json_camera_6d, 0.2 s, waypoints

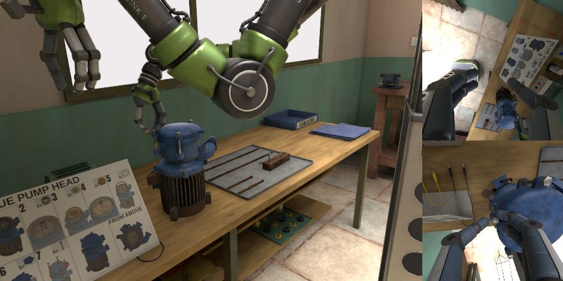R -198 -40 1012, 9 93 36, 70 -32 64, 11, tips 0 -15 146, 12 14 147, -12 13 146. L -242 -102 522, 4 95 32, -84 -14 52, 50, tips 0 34 145, 12 -33 147, -12 -33 146. Base. Camera 592, -4 -95 -31
{"right": {"position": [-0.198, -0.040, 1.012], "rotation": [-0.710, -0.193, 0.677, 0.697, -0.322, 0.640], "gripper": 0.011, "thumb": [0.000, -0.015, 0.146], "index": [0.012, 0.014, 0.147], "middle": [-0.012, 0.013, 0.146]}, "left": {"position": [-0.242, -0.102, 0.522], "rotation": [-0.537, 0.289, -0.792, -0.842, -0.135, 0.522], "gripper": 0.050, "thumb": [0.000, 0.034, 0.145], "index": [0.012, -0.033, 0.147], "middle": [-0.012, -0.033, 0.146]}, "base": [0.000, 0.000, 0.000]}

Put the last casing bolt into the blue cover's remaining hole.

{"right": {"position": [-0.198, -0.043, 1.011], "rotation": [-0.710, -0.193, 0.677, 0.697, -0.322, 0.640], "gripper": 0.013, "thumb": [0.000, -0.016, 0.146], "index": [0.012, 0.015, 0.147], "middle": [-0.012, 0.014, 0.146]}, "left": {"position": [-0.241, -0.102, 0.522], "rotation": [-0.537, 0.288, -0.793, -0.842, -0.136, 0.522], "gripper": 0.050, "thumb": [0.000, 0.035, 0.146], "index": [0.012, -0.033, 0.147], "middle": [-0.012, -0.033, 0.146]}, "base": [0.000, 0.000, 0.000]}
